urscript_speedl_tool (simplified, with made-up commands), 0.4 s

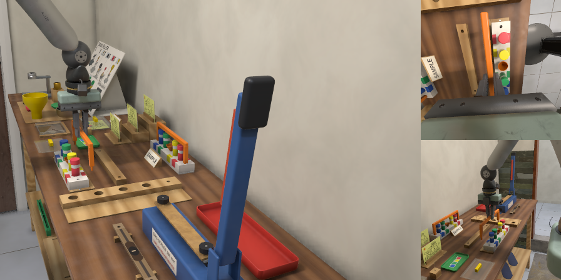R -354 412 1203, 1 100 0, -89 1 -46, 11. Base. Camera 537, 2 33 94, 100 -5 0

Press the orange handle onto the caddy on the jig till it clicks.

speedl(in_tool([0.001, 0.082, 0.025, 0.00, 0.00, 0.00]), a=5)
rq_move(254)
set_base([0.000, 0.000, 0.000])
